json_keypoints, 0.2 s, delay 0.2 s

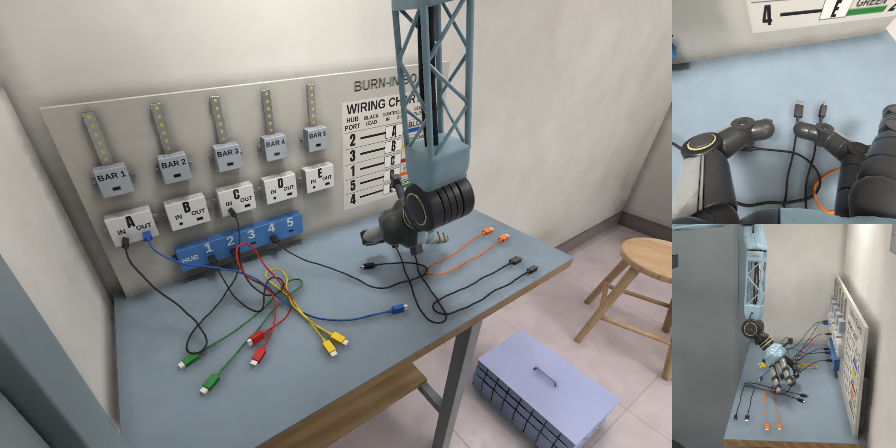R 766 96 59, 71 -5 -70, -4 -100 3, 22, tips 0 -24 158, 30 124 157, 0 22 160, -30 124 157. Camera 146 392 505, 83 -22 -51, -27 -96 -3
{"arm": {"points": [680.6, 102.2, 143.3, 766.6, 116.9, 58.4, 764.7, 74.6, 59.7], "thumb": [0.0, -23.9, 157.8], "index": [30.3, 124.2, 157.3], "middle": [0.0, 21.9, 160.1], "ring": [-30.3, 124.2, 157.4]}}

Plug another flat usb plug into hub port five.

{"arm": {"points": [688.5, 112.8, 128.2, 780.0, 96.1, 49.4, 767.8, 55.8, 55.3], "thumb": [0.0, -24.3, 157.6], "index": [30.3, 123.6, 157.6], "middle": [0.0, 22.2, 160.0]}}
